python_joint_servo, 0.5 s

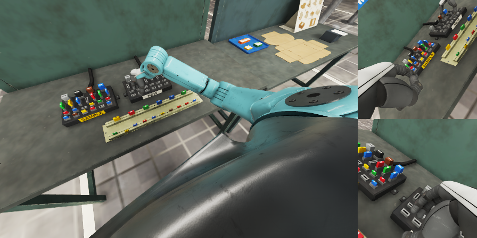R joints 47 29 -37 100 33 -75 44, 574 -147 116, 5 26 -96, 100 1 5, 35, tips 15 22 124, 23 72 125, 7 72 125. L joints 78 93 -61 139 85 -63 25, 364 303 238, 0 0 -100, -91 42 0, 0, tips 33 -78 95, 29 -110 121, 6 -40 64. Torso joints 346. Base. Camera 110 -42 528, 43 -33 -84, -61 -80 0
right.servo_j([0.821, 0.504, -0.650, 1.742, 0.584, -1.312, 0.770])
right.gripper.move(0.035)
right.move_thumb(0.015, 0.022, 0.124)
right.move_index(0.023, 0.072, 0.125)
right.move_middle(0.007, 0.072, 0.125)
left.servo_j([1.361, 1.623, -1.063, 2.432, 1.476, -1.095, 0.436])
left.gripper.move(0.000)
left.move_thumb(0.033, -0.078, 0.095)
left.move_index(0.029, -0.110, 0.121)
left.move_middle(0.006, -0.040, 0.064)
torso.move(0.346)
base.move(0.000, 0.000, 0.000)

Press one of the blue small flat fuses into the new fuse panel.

right.servo_j([0.716, 0.632, -0.607, 1.880, 0.578, -1.322, 0.794])
right.gripper.move(0.026)
right.move_thumb(0.015, 0.029, 0.124)
right.move_index(0.023, 0.067, 0.125)
right.move_middle(0.007, 0.067, 0.125)
left.move_index(0.029, -0.109, 0.121)
left.move_middle(0.005, -0.040, 0.064)
